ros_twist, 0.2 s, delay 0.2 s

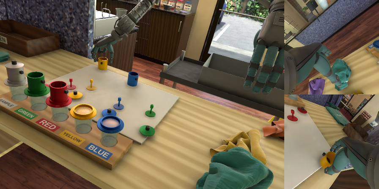R 207 -452 60, -1 0 -100, 49 -87 -1, 65, tips 15 7 125, 24 87 126, 6 87 125, -10 40 66. L 596 207 323, 0 0 -100, -100 0 0, 96, tips 15 12 123, 21 -106 124, 4 -106 125, -13 -107 122. Camera 1085 153 471, -81 -32 -49, -44 88 15

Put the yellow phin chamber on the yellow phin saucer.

right_twist: {linear: {x: 0.000, y: 0.000, z: 0.000}, angular: {x: 0.00, y: 0.00, z: 0.00}}
right_gripper: {position: 0.057}
right_thumb: {thumb_x: 0.000, thumb_y: 0.021, thumb_z: 0.000}
right_index: {index_x: 0.000, index_y: -0.020, index_z: 0.000}
right_middle: {middle_x: 0.000, middle_y: -0.025, middle_z: 0.000}
right_ring: {ring_x: 0.000, ring_y: 0.000, ring_z: 0.000}
left_twist: {linear: {x: 0.000, y: 0.000, z: 0.000}, angular: {x: 0.00, y: 0.00, z: 0.00}}
left_gripper: {position: 0.096}
left_thumb: {thumb_x: 0.000, thumb_y: 0.000, thumb_z: 0.000}
left_index: {index_x: 0.000, index_y: 0.000, index_z: 0.000}
left_middle: {middle_x: 0.000, middle_y: 0.000, middle_z: 0.000}
left_ring: {ring_x: 0.000, ring_y: 0.000, ring_z: 0.000}
